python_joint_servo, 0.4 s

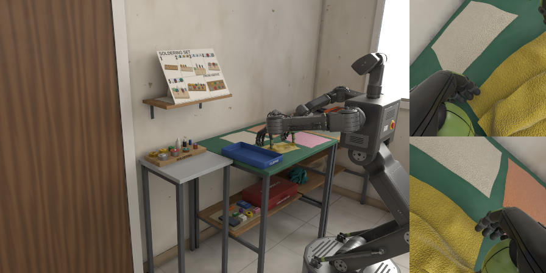R joints 93 28 -107 99 -122 72 -89, 525 -92 39, -11 1 -99, 98 -17 -11, 70, tips 15 4 125, 21 89 125, 4 89 125, -13 90 121, -27 91 108. L joints 81 33 -91 92 57 -63 52, 558 94 39, -9 3 -100, -96 26 9, 70, tips 15 -4 125, 21 -89 126, 4 -89 125, -13 -90 121, -28 -92 108. Torso joints 363. Base. Camera -538 1677 711, 68 -66 -31, -69 -72 0
right.servo_j([1.619, 0.486, -1.876, 1.733, -2.135, 1.252, -1.558])
right.gripper.move(0.070)
right.move_thumb(0.015, 0.004, 0.125)
right.move_index(0.021, 0.089, 0.125)
right.move_middle(0.004, 0.089, 0.125)
right.move_ring(-0.013, 0.090, 0.121)
right.move_little(-0.027, 0.091, 0.108)
left.servo_j([1.410, 0.568, -1.589, 1.614, 0.990, -1.106, 0.913])
left.gripper.move(0.070)
left.move_thumb(0.015, -0.004, 0.125)
left.move_index(0.021, -0.089, 0.126)
left.move_middle(0.004, -0.089, 0.125)
left.move_ring(-0.013, -0.090, 0.121)
left.move_little(-0.028, -0.092, 0.108)
torso.move(0.363)
base.move(0.000, 0.000, 0.000)

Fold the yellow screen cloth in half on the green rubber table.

right.servo_j([1.594, 0.456, -1.866, 1.650, -2.064, 1.227, -1.627])
right.move_thumb(0.015, 0.005, 0.125)
right.move_index(0.021, 0.089, 0.126)
right.move_middle(0.004, 0.090, 0.125)
left.servo_j([1.402, 0.531, -1.591, 1.531, 1.047, -1.114, 0.851])
left.move_index(0.021, -0.089, 0.125)
left.move_little(-0.028, -0.091, 0.109)
